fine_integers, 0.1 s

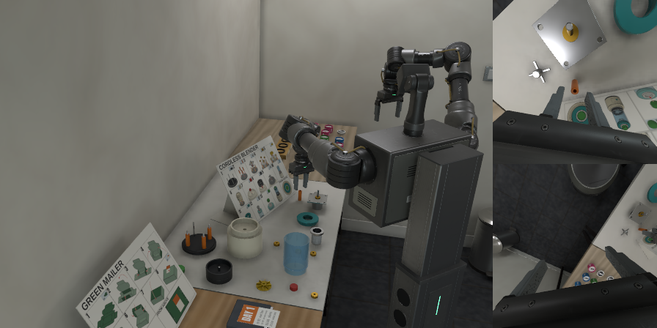R 517 -326 382, 0 0 -100, 0 100 0, 110. L 614 54 74, 0 1 -100, -4 100 1, 40. Base. Camera -1043 1169 1092, 81 -41 -42, -45 -89 0
51695,-32638,38187,-4,-31412,-11,11000,61360,5423,7364,-599,31379,99,3972,0,0,0

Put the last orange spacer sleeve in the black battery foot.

51741,-32639,38169,-9,-31407,-13,11000,61477,5396,5145,-600,31404,-31,3972,11,0,0
